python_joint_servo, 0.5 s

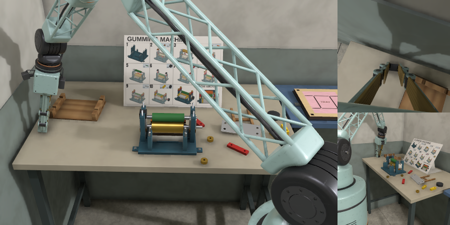R joints 41 55 78 18 39 -65, 818 -589 848, 24 5 -97, 20 -98 0, 33. Torso joints 98. Base. Camera 319 509 1627, 1 -84 -55, -100 -2 1
arm.servo_j([0.709, 0.955, 1.368, 0.311, 0.687, -1.134])
arm.gripper.move(0.033)
torso.move(0.098)
base.move(0.000, 0.000, 0.000)

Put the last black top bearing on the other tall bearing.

arm.servo_j([0.727, 0.907, 1.422, 0.315, 0.686, -1.156])
arm.gripper.move(0.024)
